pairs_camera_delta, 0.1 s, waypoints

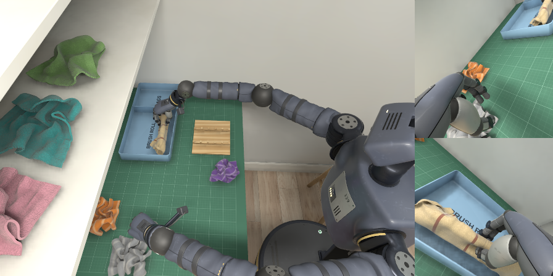R -199 -67 1334, -5 63 77, -100 -3 -4, 4, tips 15 36 124, 23 56 125, 6 55 125, -11 43 56, -22 41 51. L -198 307 995, -3 50 87, 79 54 -28, 30, tips 15 -24 125, 24 -69 125, 6 -69 125, -10 -41 66, -22 -39 60. Base. Camera 1840, 0 -63 -78

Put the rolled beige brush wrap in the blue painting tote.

R: position x=+1 y=+4 z=+7 rotation rx=+0.3 ry=-1.1 rz=+0.9 grip=-4 thumb thumb_x=+2 thumb_y=+13 thumb_z=-4 index index_x=-1 index_y=-7 index_z=-3 middle middle_x=-1 middle_y=-7 middle_z=-3 ring ring_x=+1 ring_y=+0 ring_z=+0 little little_x=+0 little_y=+0 little_z=+0 | L: position x=-1 y=-1 z=+0 grip=+1 thumb thumb_x=+0 thumb_y=+0 thumb_z=+0 index index_x=+0 index_y=+1 index_z=+0 middle middle_x=+0 middle_y=+0 middle_z=+0 ring ring_x=+0 ring_y=+0 ring_z=+0 little little_x=+1 little_y=+0 little_z=-1 | base forward=+0 left=+0 turn_left=-0.1
